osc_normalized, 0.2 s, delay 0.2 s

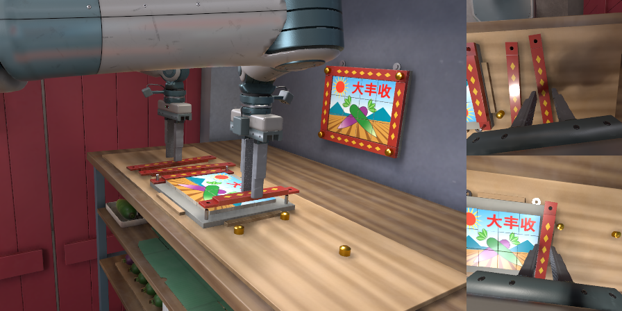R 616 -71 72, 0 0 -100, 4 -100 0, 29. L 596 376 40, 0 0 -100, -17 99 0, 40. Base. Camera 190 -777 350, 46 86 -24, 89 -46 4

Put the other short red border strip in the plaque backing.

[-0.002, -0.002, 0.003, 0.002, 0.007, 0.000, 1.00, 0.000, 0.000, 0.000, 0.000, 0.000, 0.000, 0.37, 0.000, 0.000, 0.000]
